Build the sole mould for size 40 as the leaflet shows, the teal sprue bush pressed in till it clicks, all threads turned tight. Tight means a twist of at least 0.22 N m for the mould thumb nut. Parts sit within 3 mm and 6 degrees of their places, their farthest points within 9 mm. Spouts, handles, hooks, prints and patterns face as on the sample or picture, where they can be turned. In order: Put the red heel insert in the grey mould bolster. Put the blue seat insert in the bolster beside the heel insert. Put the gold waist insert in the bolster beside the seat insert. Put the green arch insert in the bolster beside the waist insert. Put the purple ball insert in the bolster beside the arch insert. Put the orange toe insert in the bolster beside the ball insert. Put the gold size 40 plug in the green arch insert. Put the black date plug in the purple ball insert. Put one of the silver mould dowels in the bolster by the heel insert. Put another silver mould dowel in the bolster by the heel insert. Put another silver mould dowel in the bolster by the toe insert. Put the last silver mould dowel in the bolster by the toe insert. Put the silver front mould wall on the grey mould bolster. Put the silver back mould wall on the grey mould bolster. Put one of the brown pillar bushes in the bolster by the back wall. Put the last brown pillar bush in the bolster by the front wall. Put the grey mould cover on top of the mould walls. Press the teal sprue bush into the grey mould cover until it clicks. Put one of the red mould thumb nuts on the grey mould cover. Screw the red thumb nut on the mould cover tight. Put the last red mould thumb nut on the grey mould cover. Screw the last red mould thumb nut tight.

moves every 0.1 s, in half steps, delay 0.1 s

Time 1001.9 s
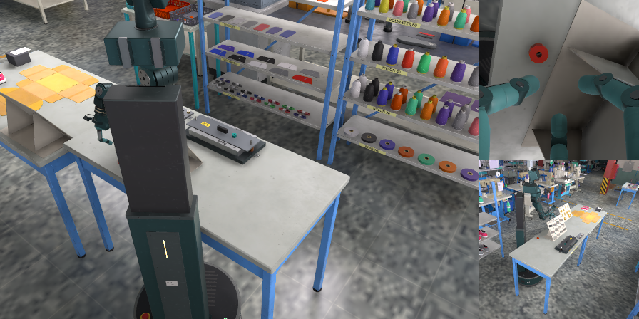C538 R358763629520595524565469570047t500468652i527516653m472516653e405720584

R500540492501488498500
R499520498500494500500
hold
R500500500
hold
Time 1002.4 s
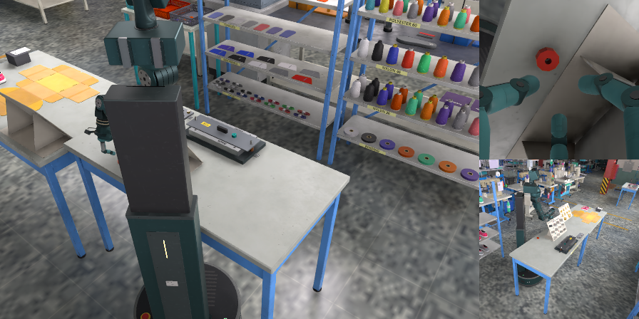C538 R358771628520595526558468575047t500468652i527516653m472516653e405721582

hold
hold
R499514502
R499532504496500501500
R498552507493500504500
R499562509492500507500
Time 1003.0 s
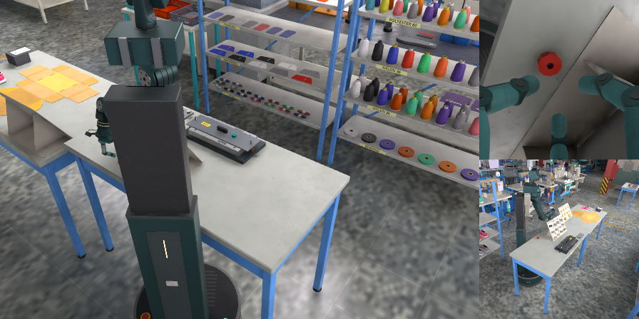C538 R358777628518595523558470576047t500468652i527516653m472516653e405721583

R498558507
R499548502497500503500
R500540500
R500532500
R500518500
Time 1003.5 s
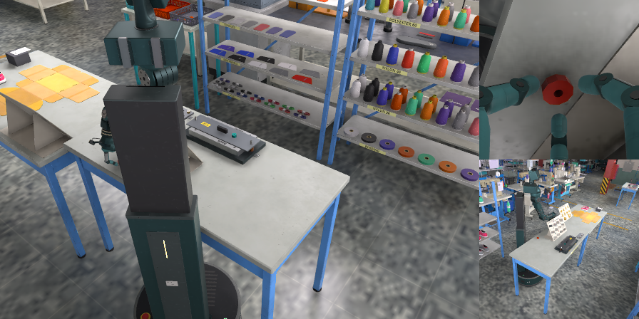C538 R358790629516597520559474577047t500468652i527516653m472516653e405720585

hold
R502506501t500498501
hold
Rt500500501i497498500m503499500
Rt500503501i495497500m504497500
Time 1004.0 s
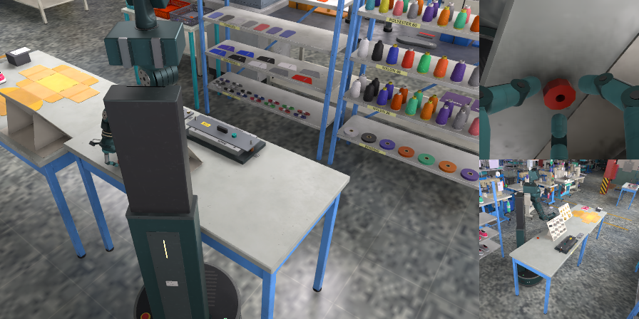C538 R357790629516597520559475577046t500470651i527516653m472516653e405720585

hold
Rt500503501i495497500m504497500
Rt500503501i495497500m504497500
Rt500503501i495497500m504497500
Rt500504501i495497500m505497500
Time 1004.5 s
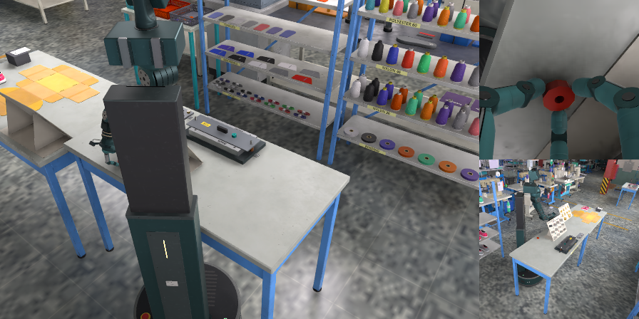C538 R357790629516597520559475577033t500475652i521512653m478513653e405720585

Rt500504499i493496497m506496498
Rt500512494i482490490m518490491
Rt500520489i472484482m527484483
Rt500522488i471483480m529483481
Rt500521489i472484481
hold
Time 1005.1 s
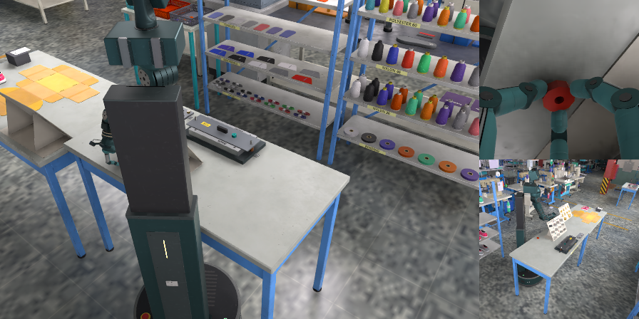C538 R358790629516597520559474577029t500477651i519511652m479512652e405720585

hold
R500500500
R500488500
R500472500500498500500
R502454499500494500500i474485483m524486485
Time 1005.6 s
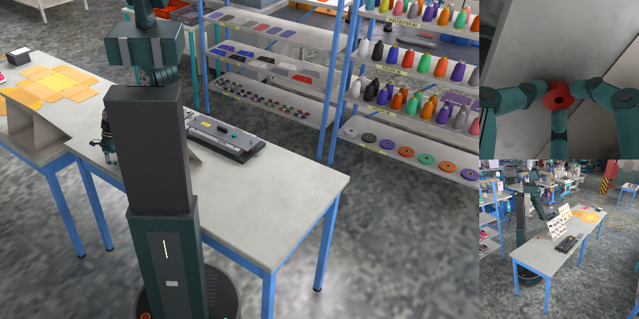C538 R357789629516597520559474577025t500478651i518510651m482510651e405720585

R500434500500490500500
R498412501501484502500
R491394505504482505500
R470394520510486514500
R450400534517492522500
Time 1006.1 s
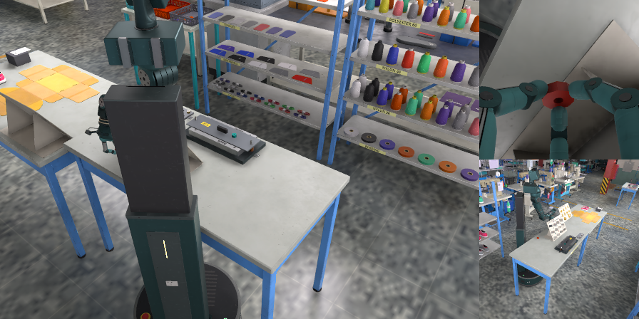C538 R356767630510596524550474583025t500478651i517510651m482510652e404719585

R441404539519494528500
R442402537518494530500
R449398537518494530500
R458396540517494528500i475484484m524486484
R473394548515496529500i475484484
